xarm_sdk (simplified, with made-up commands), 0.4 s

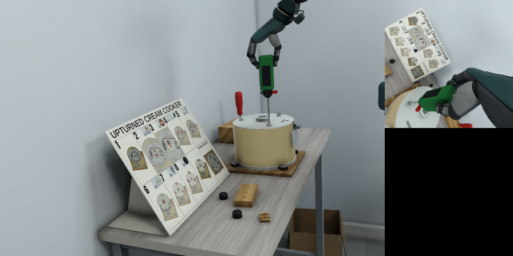R 291 -382 359, -17 -17 -97, 75 -66 -2, 35, tips 18 20 125, 24 71 125, 6 70 125. Base. Camera 1092 635 499, -44 -86 -25, -87 48 -10
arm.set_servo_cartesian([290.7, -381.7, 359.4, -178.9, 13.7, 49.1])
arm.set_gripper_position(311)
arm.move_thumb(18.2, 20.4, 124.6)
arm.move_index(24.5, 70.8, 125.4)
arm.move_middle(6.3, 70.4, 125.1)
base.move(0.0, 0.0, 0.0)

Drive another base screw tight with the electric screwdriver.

arm.set_servo_cartesian([290.4, -381.3, 355.7, -178.7, 13.6, 49.2])
arm.set_gripper_position(178)
arm.move_thumb(22.0, 64.5, 105.5)
arm.move_index(21.5, 47.6, 117.6)
arm.move_middle(5.2, 49.6, 116.5)
